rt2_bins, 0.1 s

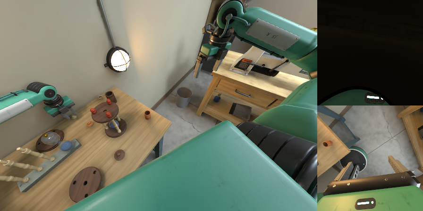R 408 -436 280, 0 0 -100, 0 -100 0, 110. L 678 268 34, 7 3 -100, 41 -91 1, 30. Base. Camera 122 -36 566, 56 -29 -78, -46 -89 0

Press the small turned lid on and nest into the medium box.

0 128 128 128 128 128 128 0 128 128 127 128 128 128 185 128 128 128
